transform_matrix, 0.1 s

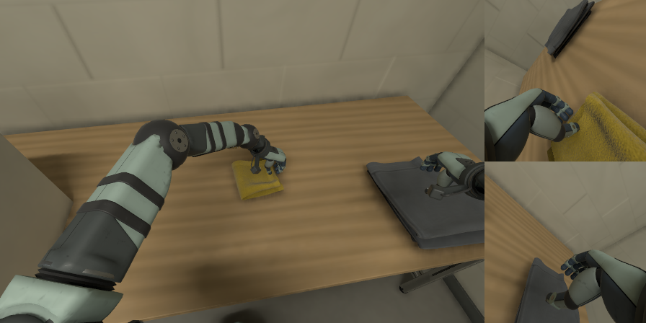R 545 -320 228, 25 -1 -97, 97 0 25, 45, tips 12 10 105, 18 68 105, 3 68 105, -11 69 102. L 637 34 36, 1 0 -100, -50 87 0, 14, tips 12 -25 105, 18 -52 105, 3 -52 105, -11 -53 102. Base. Head 14 49. Camera 131 18 653, 64 16 -75, 25 -97 0
right matrix: 0.002 0.969 0.248 0.545 1.000 0.000 -0.006 -0.320 -0.006 0.248 -0.969 0.228; gripper: 0.045; thumb: 0.012 0.010 0.105; index: 0.018 0.068 0.105; middle: 0.003 0.068 0.105; ring: -0.011 0.069 0.102
left matrix: -0.869 -0.495 0.008 0.637 -0.495 0.869 0.001 0.034 -0.008 -0.003 -1.000 0.036; gripper: 0.014; thumb: 0.012 -0.025 0.105; index: 0.018 -0.052 0.105; middle: 0.003 -0.052 0.105; ring: -0.011 -0.053 0.102
base: 0.000 0.000 0.000
head: 0.249 0.850

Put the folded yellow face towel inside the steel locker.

right ring: -0.011 0.068 0.102
left matrix: -0.869 -0.495 0.013 0.639 -0.495 0.869 -0.006 0.030 -0.008 -0.012 -1.000 0.036; gripper: 0.018; thumb: 0.013 -0.023 0.105; index: 0.018 -0.056 0.105; middle: 0.003 -0.056 0.105; ring: -0.011 -0.056 0.102
